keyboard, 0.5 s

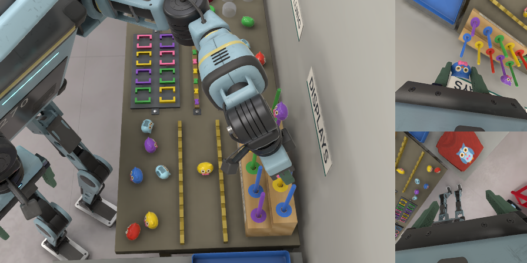R -301 809 341, 0 100 0, -56 0 -83, 110. L 183 899 464, 41 91 0, -28 13 95, 43. Camera 1206, 0 85 53, 100 0 0

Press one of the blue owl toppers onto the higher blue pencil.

L> d31 s2 i7 e12 x3
